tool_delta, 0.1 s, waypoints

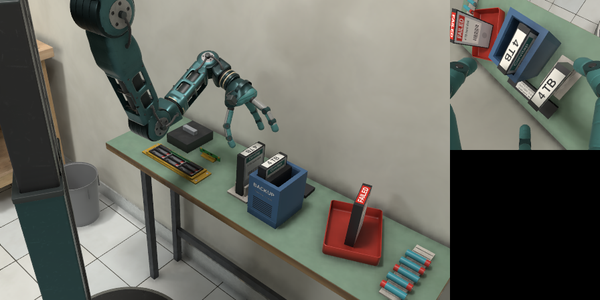R 108 706 1145, 42 83 -37, -62 56 55, 136, tips 0 -76 152, 66 38 152, -66 38 153. Base. Camera 927, 1 56 83, 100 -3 0

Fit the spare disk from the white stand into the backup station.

R494511529499500500499t500501500i500500500m500500500 B501500500
